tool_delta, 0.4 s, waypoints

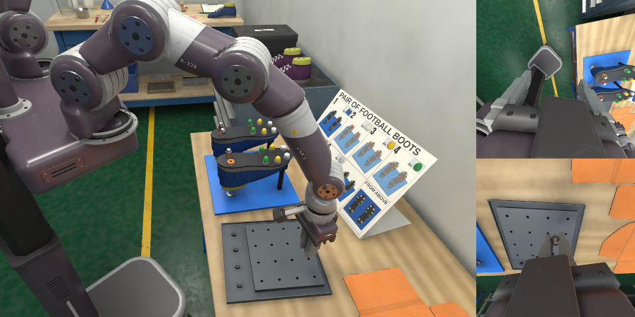R 190 625 451, 1 100 0, 33 0 -94, 16. L -284 333 983, 0 100 0, 99 0 -16, 94. Base. Camera 724, 2 62 79, 100 -3 0

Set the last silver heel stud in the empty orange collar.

R478434461501500449484 L500500500500500500500 B500500500
